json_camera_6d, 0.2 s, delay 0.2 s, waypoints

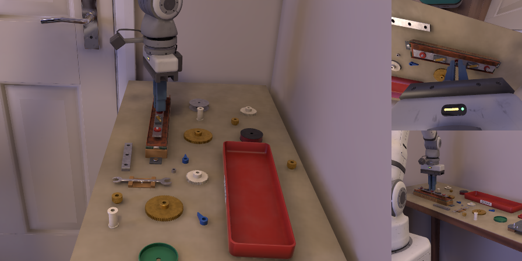R -79 -58 925, -4 88 47, -34 -46 82, 7. Base. Camera 444, 5 -88 -47
{"arm": {"position": [-0.079, -0.058, 0.925], "rotation": [-0.941, 0.122, -0.315, -0.335, -0.458, 0.824], "gripper": 0.007}, "base": [0.000, 0.000, 0.000]}

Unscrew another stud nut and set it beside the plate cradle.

{"arm": {"position": [-0.079, -0.059, 0.924], "rotation": [-0.956, 0.100, -0.275, -0.290, -0.463, 0.838], "gripper": 0.013}, "base": [0.000, 0.000, 0.000]}
